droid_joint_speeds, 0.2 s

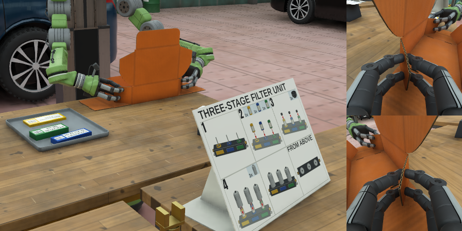R joints 25 -8 45 44 105 -106 31, 547 -153 49, 40 86 -32, 89 -45 -9, 0, tips 19 -6 147, 18 6 145, -18 5 143, -18 -7 146. L joints 26 -10 48 42 104 -106 30, 544 159 47, 41 -85 -33, -88 -46 10, 0, tips 19 7 146, 18 -6 144, -18 -5 144, -18 8 146. Torso joints 694. Base. Camera 2145 -1054 602, -76 56 -33, 58 81 3

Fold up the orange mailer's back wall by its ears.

[0.00, 0.00, 0.00, 0.00, 0.00, 0.00, 0.00, 1.00, 0.001, -0.005, 0.002, 0.000, 0.000, 0.000, 0.000, -0.001, -0.005, 0.000, 0.000, 0.000, 0.00, 0.00, 0.00, 0.00, 0.00, 0.00, 0.00, 1.00, 0.000, 0.026, 0.011, 0.000, -0.045, 0.012, 0.000, -0.042, 0.012, 0.000, 0.047, 0.015, 0.000, 0.000, 0.000, 0.00]
